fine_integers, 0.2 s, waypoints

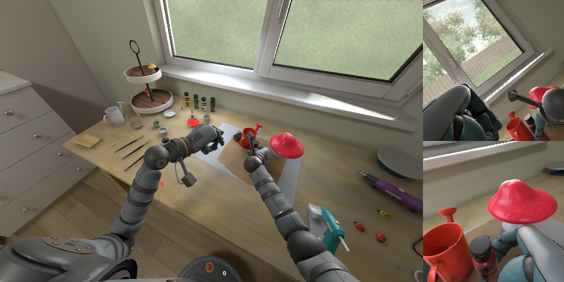R 627 -48 45, 61 35 -71, 50 -86 0, 33, tips 17 19 125, 25 68 126, 6 67 126, -10 43 56, -22 42 51. L 461 90 229, 55 -38 -74, -62 41 -67, 0, tips 21 -44 80, 17 -48 125, 6 -44 75, -10 -40 67, -22 -39 60. Camera 131 24 593, 66 20 -72, 29 -96 0
62710,-4815,4478,-26398,-7127,-10881,3327,1722,1942,12479,2500,6803,12580,600,6734,12563,-997,4345,5568,-2194,4191,5079,46121,9009,22943,-12461,23513,-9075,0,2085,-4408,8031,1717,-4793,12453,616,-4362,7460,-1012,-3991,6665,-2233,-3916,5960

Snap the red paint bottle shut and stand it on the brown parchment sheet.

62698,-4833,4456,-26402,-7123,-10878,4631,1624,1294,12478,2450,7804,12580,600,7791,12562,-997,4195,5918,-2194,4091,5379,46112,9016,22952,-12462,23515,-9071,0,2080,-4419,8037,1771,-4781,12450,630,-4356,7439,-1014,-3991,6655,-2227,-3887,5999
